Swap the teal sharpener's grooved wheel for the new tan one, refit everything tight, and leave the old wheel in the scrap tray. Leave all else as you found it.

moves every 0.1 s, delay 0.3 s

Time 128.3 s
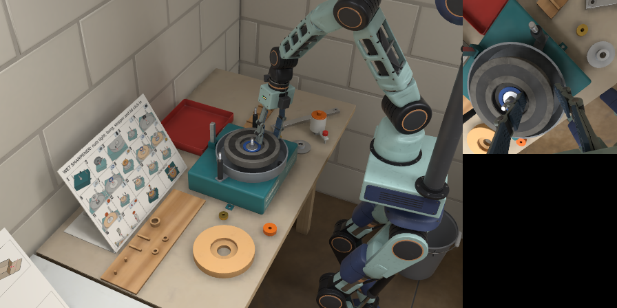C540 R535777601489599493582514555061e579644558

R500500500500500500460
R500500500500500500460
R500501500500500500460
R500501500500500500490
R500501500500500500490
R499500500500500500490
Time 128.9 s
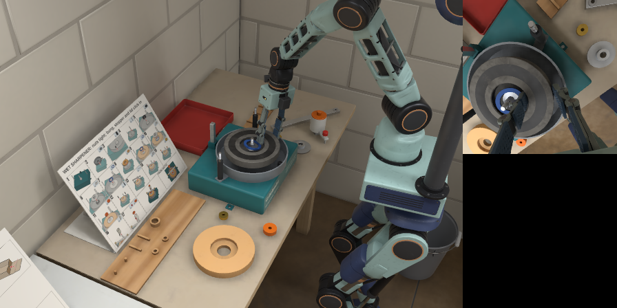C540 R536777601488599493582514555053e579644558

hold
hold
hold
hold
R500498500499500501500e500499499
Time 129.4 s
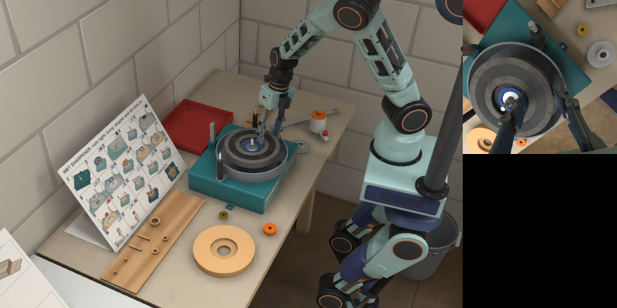C540 R536777601488599493582514555052e579644558

R499494500
R499488500499500502500
R500482500
R501478500
R500474500
R500475500
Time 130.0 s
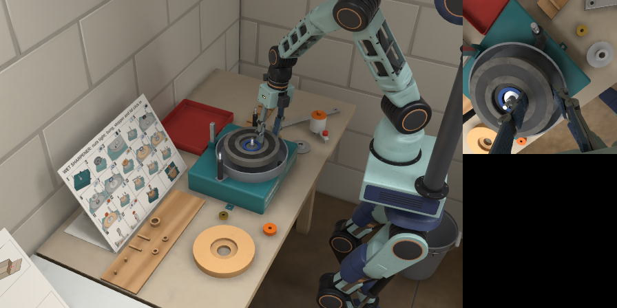C540 R535774601489599493582513555052e580643556

R500477500
R500478500
R499477500
R497473503498501502500
R494470507
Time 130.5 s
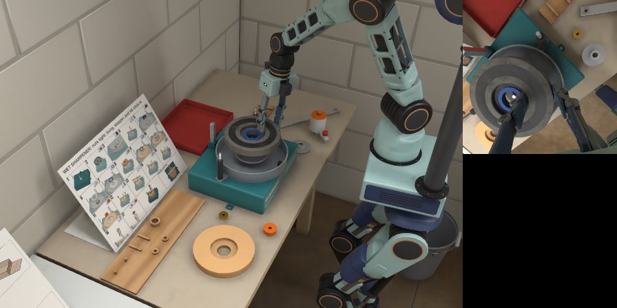C540 R535763601489599493582513555052e589638555

R487472514499502502500
R480477521499502503500
R472485530499503503500e470514505
R467492536499504502500e459520509
R464499538500505502500
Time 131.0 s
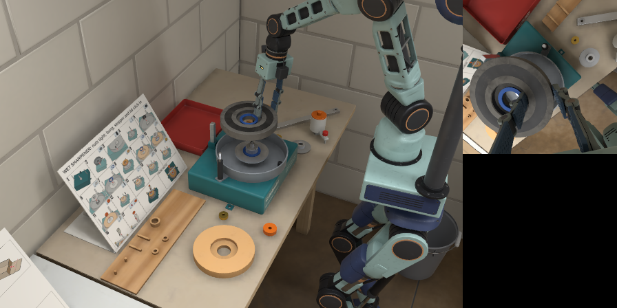C540 R530751607489599492583514553052e590638557

R464503539500505503500
R464506540500504503500
R464509539500504504500
R464512538500504504500
R466514537500504504500
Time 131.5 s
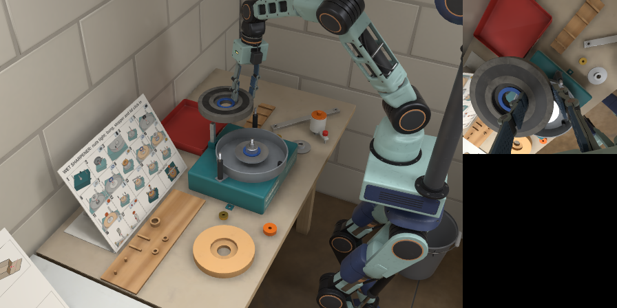C540 R511752627489599492587513547052e567653565

R467519536500504504500e476538531
R468524534500504504500e480540530
R472530530501504503500e484539531
R475534526500504503500
R481538520500504504500
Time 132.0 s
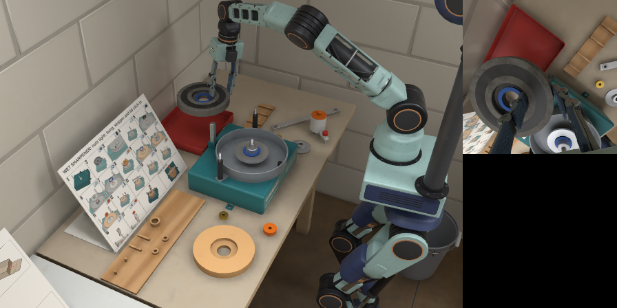C540 R493764647488599493591513540052e551674582

R485538515500503505500
R490532509500502504500
R494526505
R497518502
R499510501
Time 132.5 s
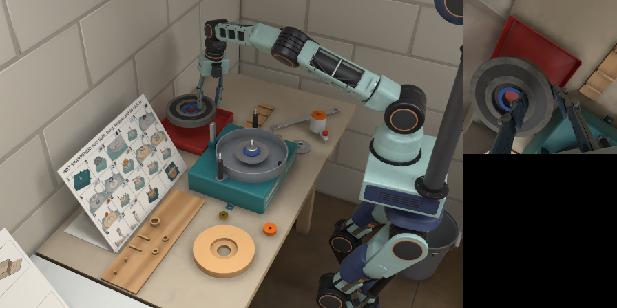C540 R484786657488599495593513534052e546695595

R499502500
hold
hold
R500494500499500503500
R500496500499500504500
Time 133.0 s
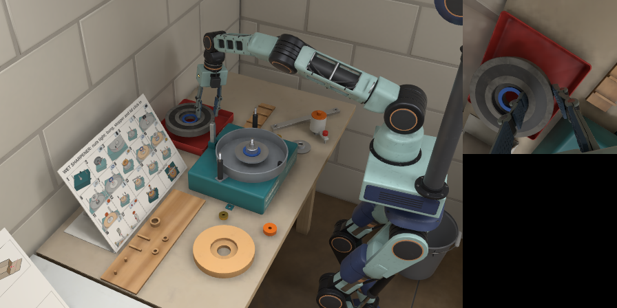C540 R483794658488599495593513534052e545699596

R500501501
R501506502499500504500
R501513502
R501517502
R500515500
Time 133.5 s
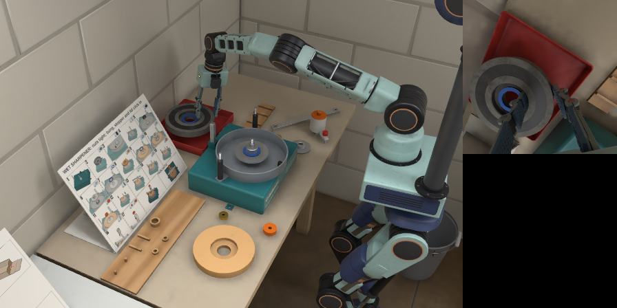C540 R483796658486599495593515534052e545699596

R500511500
R500505500
R500502500499500502500
R500500500
R500497500
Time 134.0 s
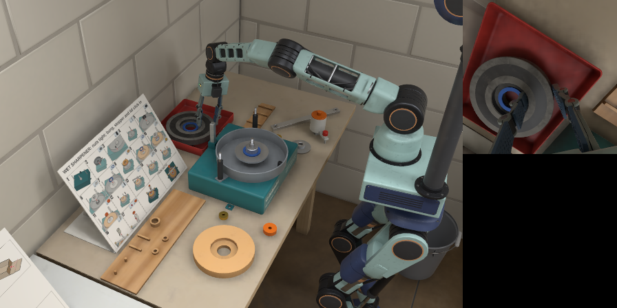C540 R483805658485599495593516534052e545704598

hold
hold
R500500500500500500510
R500500500500500500508
hold
hold
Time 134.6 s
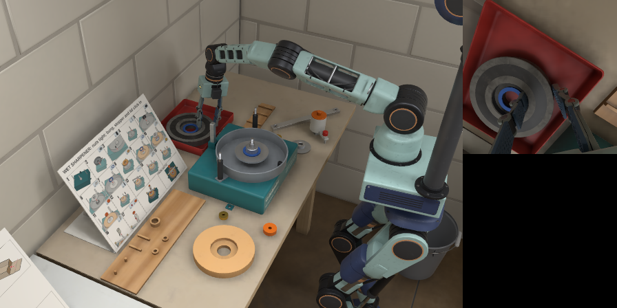C540 R483806658486599495593515534052e545706598

R501495500
R501482500e500490495
R495474496505500500500
R486476490514501499500
R477484484520502498460
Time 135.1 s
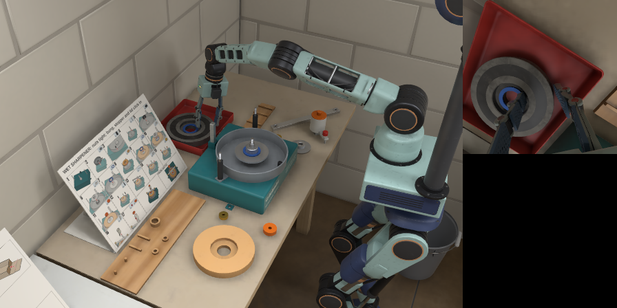C540 R483803658486599495593515534060e545703597

R470495479523502498460
R472505481520502499460
R481510487512501500460
R491510494506500500464
R497505498502500500500
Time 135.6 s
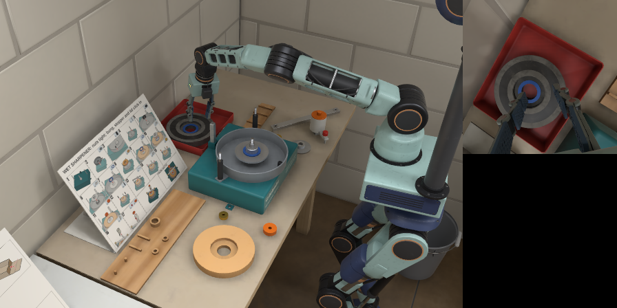C540 R472795651488596524594503534043e538700572

hold
R500500500
hold
hold
hold
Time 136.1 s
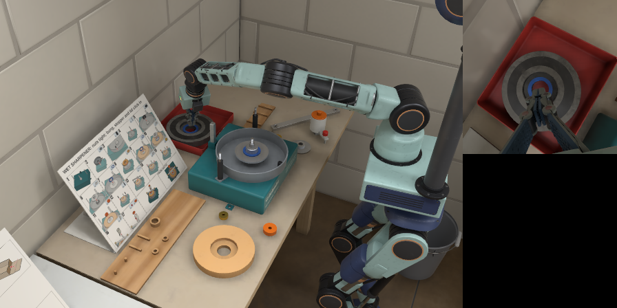C540 R469798649488594532594501534000e537703569

R499508502
R498516504
R498517505
R498513505
R498511504
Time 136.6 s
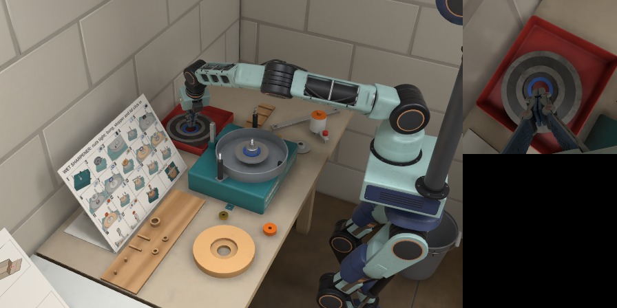C540 R468802650488594532594500534000e537706570

R499511503500500500518
R499506502
hold
hold
hold
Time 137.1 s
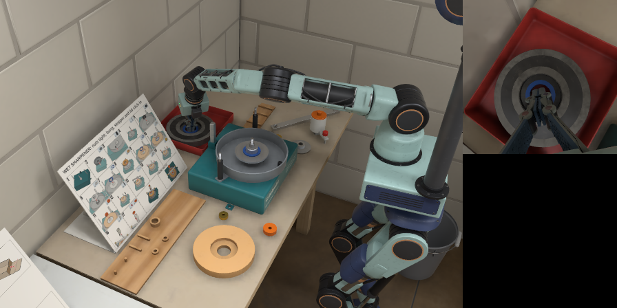C540 R468807652488594532594500534006e536711573

hold
R500499500
R500494500
R500487500
R500484500
R500487500
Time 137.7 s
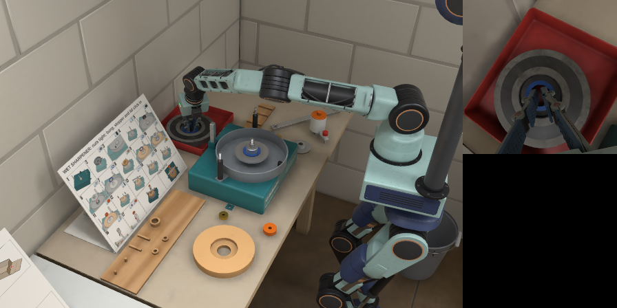C540 R468806652488594532594500534016e537710573

R500493500
hold
hold
hold
R502483499e501491493
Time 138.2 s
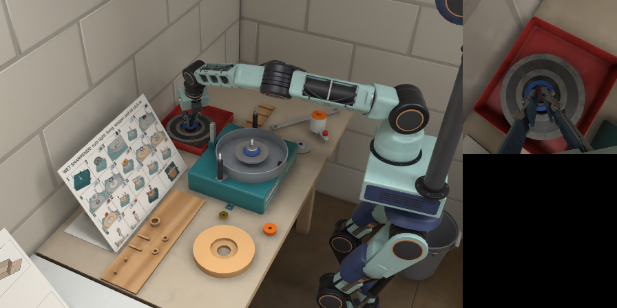C540 R468801652488594532594500534016e537707573

R505464497
R512449490500499500500
R521446483
R529450474500498499500
R535458468500498499500e522452460
R539468462500498499500e526456457
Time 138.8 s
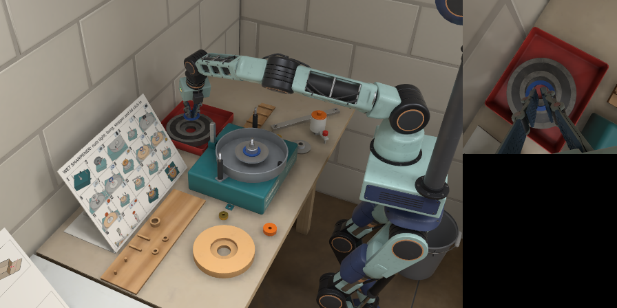C540 R471785649487594532594501535016e540691564

R540476457500498499500e530459458
R540482453500498499500e533463459
R539487450500498498500e536469460
R536492447500498498500e537475461
R533496444500498499500e538480461
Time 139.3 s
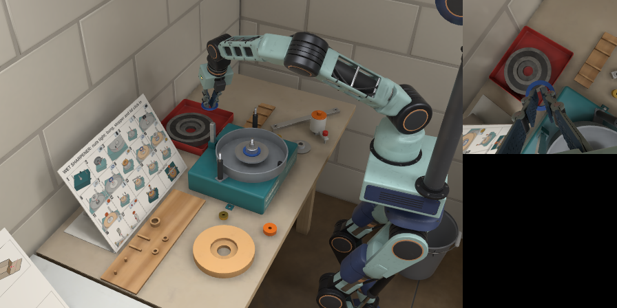C540 R491766629485594532592502539016e556666542

R529500442500498499500
R524503440500498498500
R520506438499498498500
R515507438500498499500
R510509436500498499500e530508463
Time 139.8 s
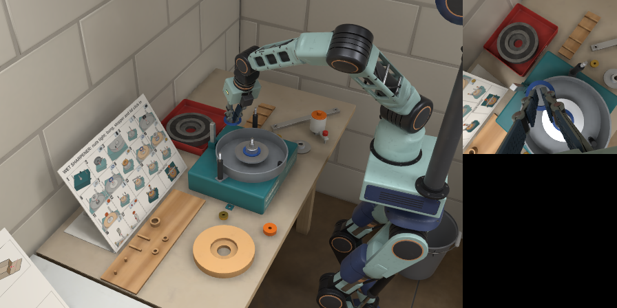C540 R509763599484594531590501543016e578655522

R505511434500497499500e526513464
R500512435499497499500e523515468
R497513437499497500500
R492514438
R488515438499498500500
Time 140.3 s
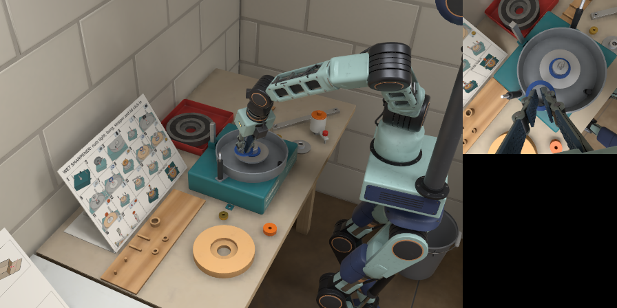C540 R515768565483594531588500547016e594659503

R485519439499497499500
R483522442e498529478
R481526445500498500500e494533479
R480532447499497500500e490535483
R482537459
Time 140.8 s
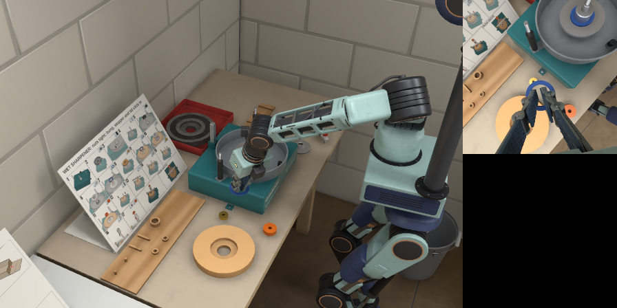C540 R510776532482594530586500551016e597673490

R485539470
R491533483499499501500
R496522494
R498511499
hold
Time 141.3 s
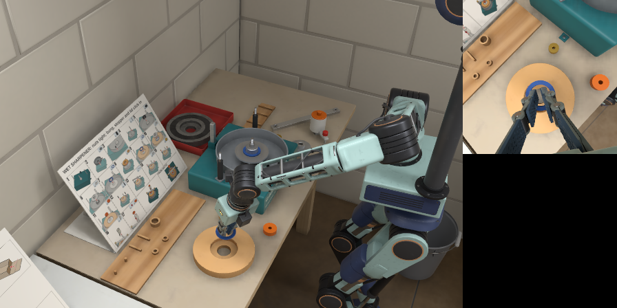C540 R501795509482594530585499553016e591691483

hold
hold
hold
hold
hold
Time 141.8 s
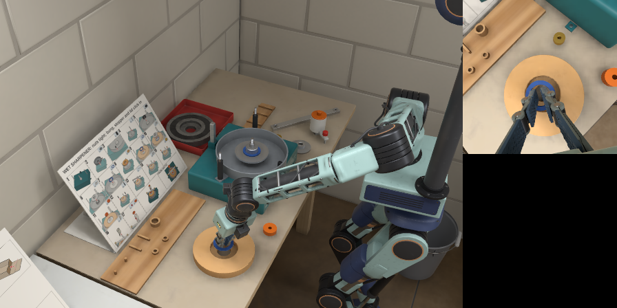C540 R500799508481594529585500553016e590692482

hold
R500509502
R500518503
R500519502
R500516501
R500512501
R500507500
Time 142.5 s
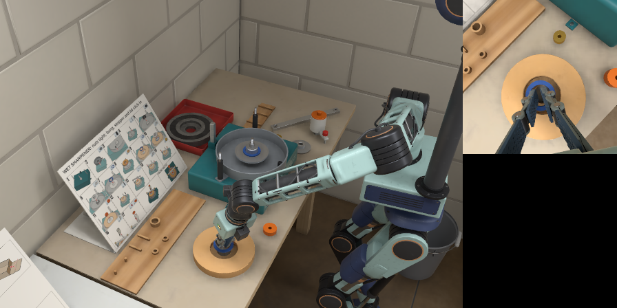C540 R500804509481594529585500553016e589695482

R500503500
R500501500
R500501500500500500491
R500501500500500500491
R500501500500500500492
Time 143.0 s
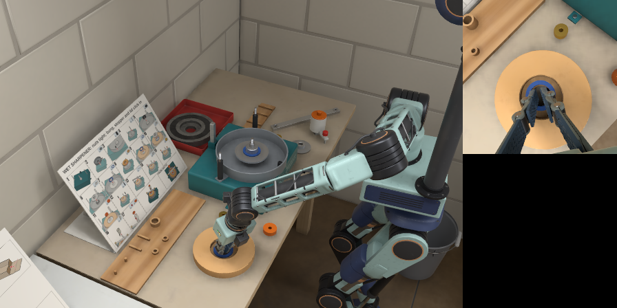C540 R500808509481594529585500553016e588697482

R500500500500500500492
hold
hold
R500499500
R501496499
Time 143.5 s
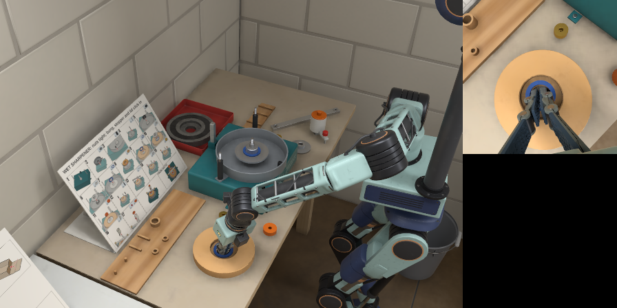C540 R500808509481594529585500553000e588697482

R502492498
R502491497
R501492497e505499498
hold
hold
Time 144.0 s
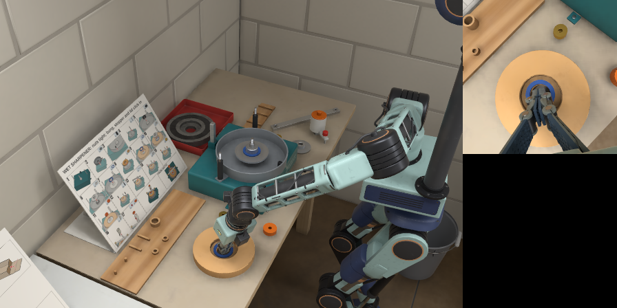C540 R501806509481594529584500554000e589695482

R500500500
hold
R500498500
R502490501497500499500
R506481504492499499500
R515479513485499497500
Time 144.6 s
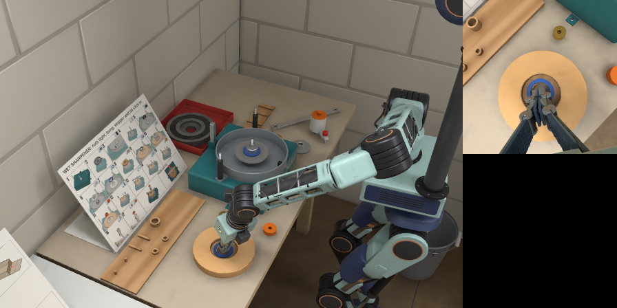C540 R501805508481594529585500553000e590695482

R524484521480499496540
R525492522481499496540
R523498519484499497540e482464542
R517504513490500497540e486481527
R510507508496500498537e491494513
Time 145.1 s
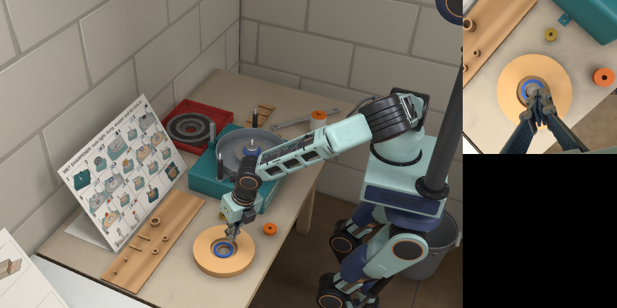C540 R508796514485599505584510554006e584669499

R504506503499500499500e496500503
hold
hold
hold
R499508499
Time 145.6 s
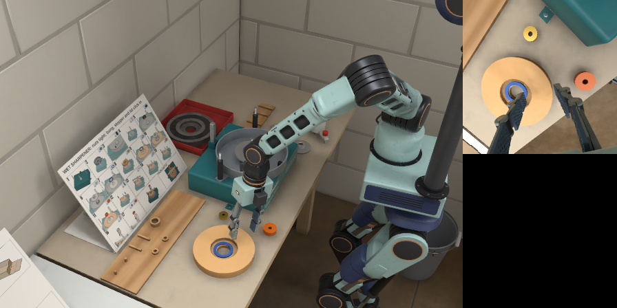C540 R515798519488599492584514553062e580664506

R498515499
R498515499
R499512499
R499510499
R499509499
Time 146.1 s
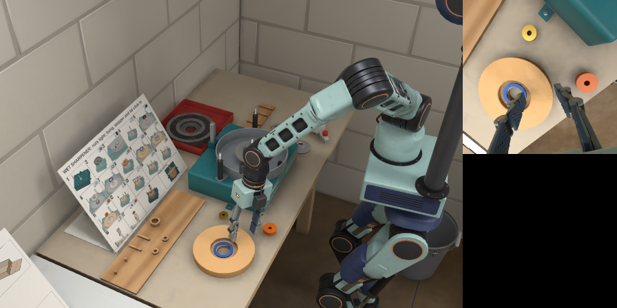C540 R514803519488599493584514553062e577668506

R499505500
R500502500
hold
R500500500500500500460
R500500500500500500460
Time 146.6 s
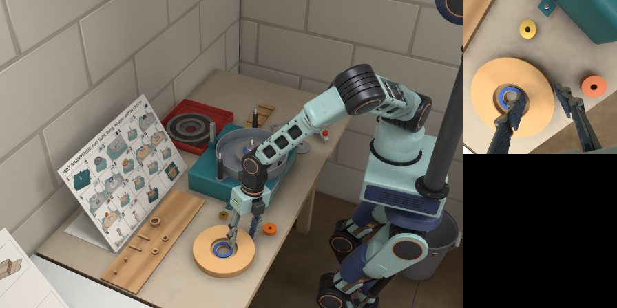C540 R514807519488599493584514552062e575670506

R500500500500500500460
R500500499500500500460
R499500499500500500490
R499500499500501500490
R499500500499501501490
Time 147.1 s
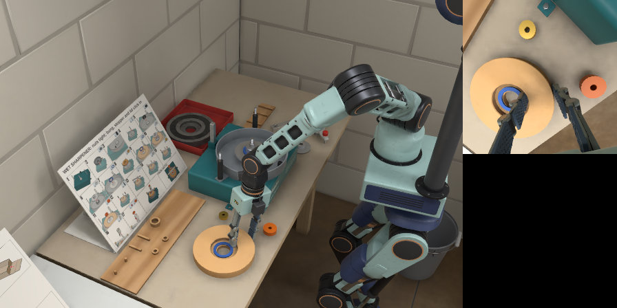C540 R514807519488599493584514553053e575670506

hold
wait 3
R499497500
R499494500499501503500
R499489500
R499483500498500503500
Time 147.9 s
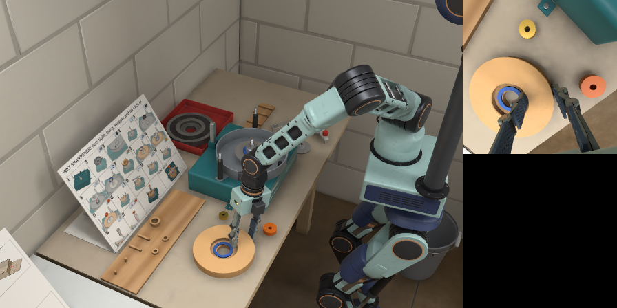C540 R514807519489599493584513553052e575670505

R501476501
R505468504e517478509
R512462509
R518461515
R523462523
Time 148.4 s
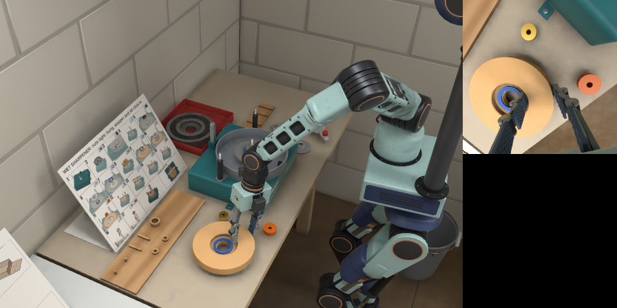C540 R515800520488599493584514552052e580664507

R526464528499499501500
R528467532
R527470536e525472532
R526473539499500502500e525476533
R523474541e524478537
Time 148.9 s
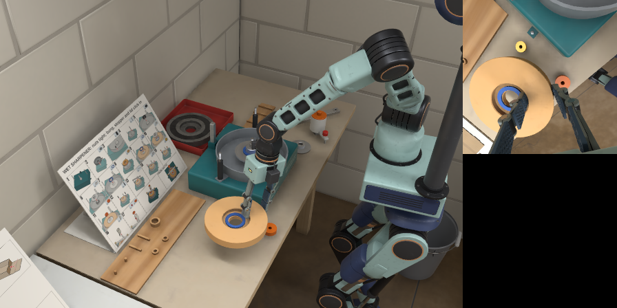C540 R526782530488599493583514553052e594648518

R520476542
R517477544
R513478547499499502500
R509478550
R505479551e507494527
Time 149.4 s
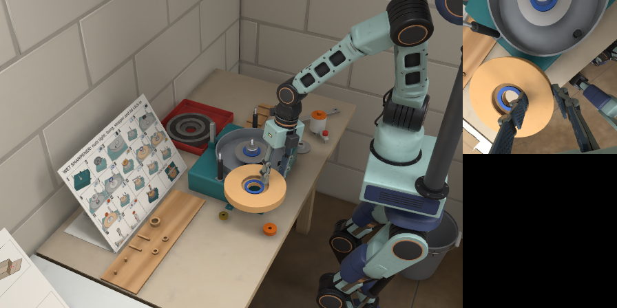C540 R538769552488599493583514553052e605637535

R501480550e500498519
R496481551e493500515
R493483550500500502500e485502512
R491489546e478504509
R490495538e476506508
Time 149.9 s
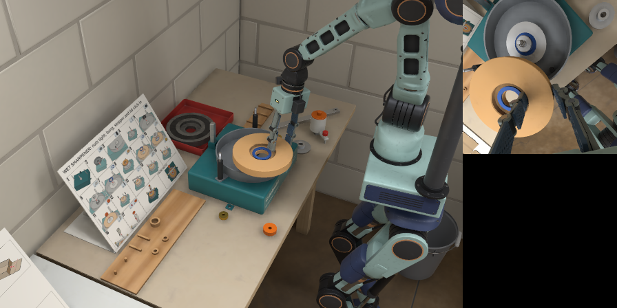C540 R542759578489599491583514554052e606634547

R491501530
R493506521
R497508512
R499507505
R501503501
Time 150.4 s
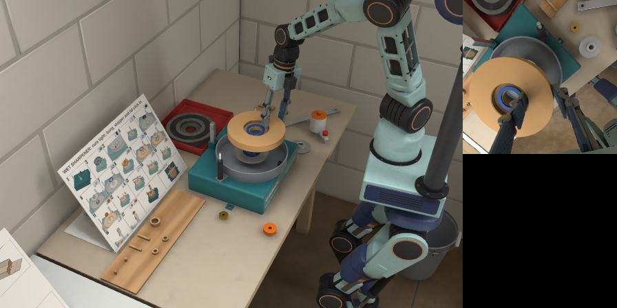C540 R537758598489599492583514555052e590639549

hold
R500496500
hold
R500497500498500503500
R499501500498500504500
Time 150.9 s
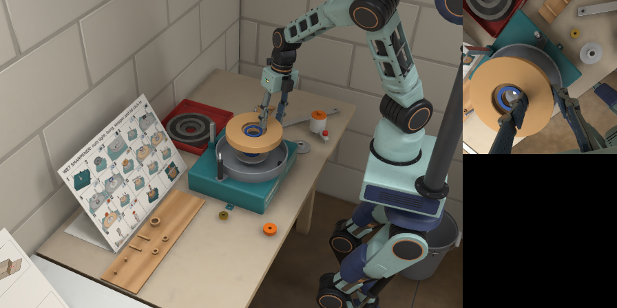C540 R537762601489599492583514555052e587640550

R498506501
R498510501
R499512500
R500512499
R501511500
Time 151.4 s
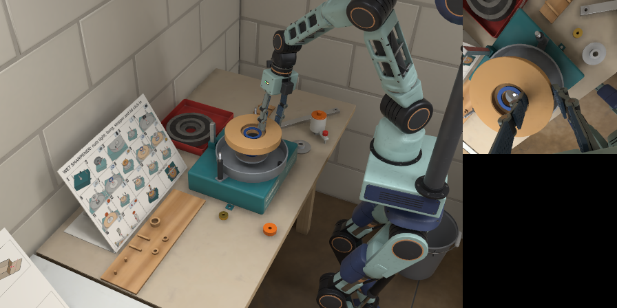C540 R536766601487599492582515555052e584641551

R501508500
R501505499
R501503500
R500504500
R500504500
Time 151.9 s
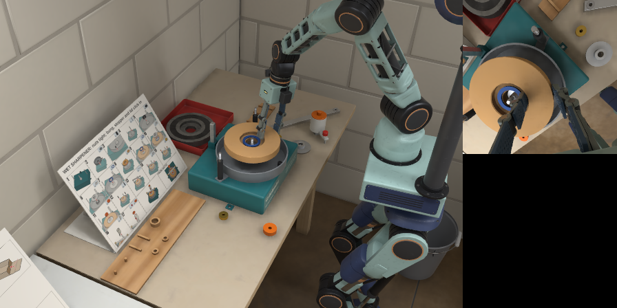C540 R536773601487599492582515555052e579644552

R501503499
R501502499
R500501500499500501500
hold
R500497500
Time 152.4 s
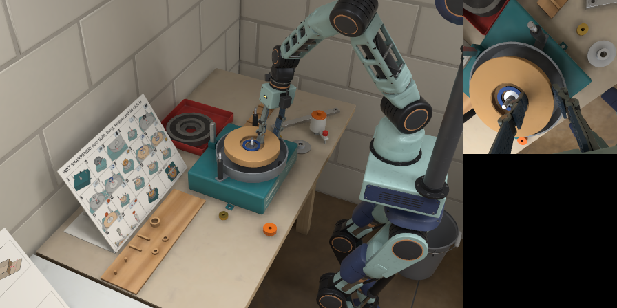C540 R536777601487599492582515555052e576646553

hold
hold
R500500500500500501510
R500500500500500501508
R500500500500500501500
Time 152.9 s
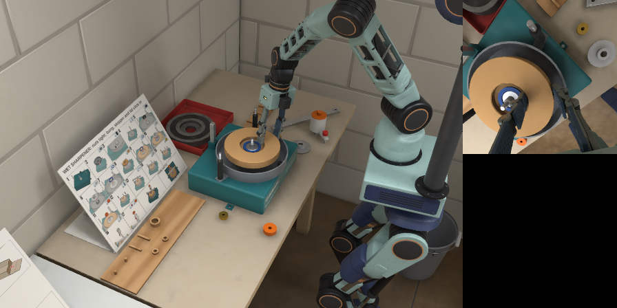C540 R536777601488599492582515555052e575646553

hold
R501493499
R500480500e513493493
R503473503500499500500
R508473507500497499500
